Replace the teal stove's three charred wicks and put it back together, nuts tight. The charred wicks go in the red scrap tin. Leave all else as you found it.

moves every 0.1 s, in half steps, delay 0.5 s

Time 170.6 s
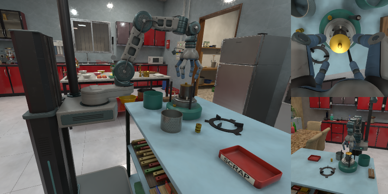C517 R562526467500600500564500576092t500444657i556500657m500555657r445500657e491458455

R499548502
R500560500
R500566500e508506510
R500556500
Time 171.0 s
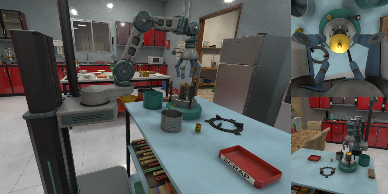C517 R562528467500600500564500576092t500444657i556500657m500555657r445500657e491458455

R499542502
R501528498
R501520498
hold
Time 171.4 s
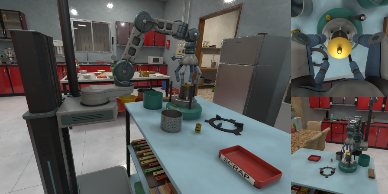C517 R562538467500600500564500576092t500444657i556500657m500555657r444500657e493459456

hold
hold
Rt500505500i495500500m500495500r505500500
hold
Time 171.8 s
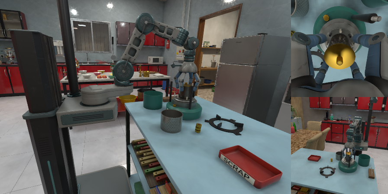C517 R562546467500600500564500576092t500444657i556500657m500555657r444500657e494459456

Rt500505500i495500500m500495500r505500500
Rt500505500i495500500m500495500r505500500
Rt500505500i495500500m500495500r505500500
Rt500505500i495500500m500495500r505500500
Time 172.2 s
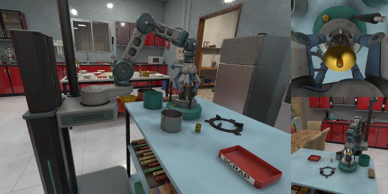C517 R562547467500600500564500576090t500445657i555500657m500554657r445500657e494459457

Rt500505500i495500500m500496500r505500500
Rt500505500i495500500m500496500r505500500
Rt500505500i495500500m500496500r505500500
Rt500505500i495500500m500496500r505500500
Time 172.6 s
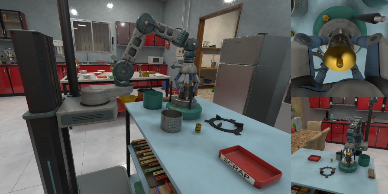C517 R562547467500600500564500576077t500452657i549500658m500548657r451500657e494459457

Rt500505500i495500500m500496500r505500500
Rt500499500i499500500m500499500r505500500
Rt500502499i495500499m500496499r504500499
Rt500507498i488500497m500489498r510500497
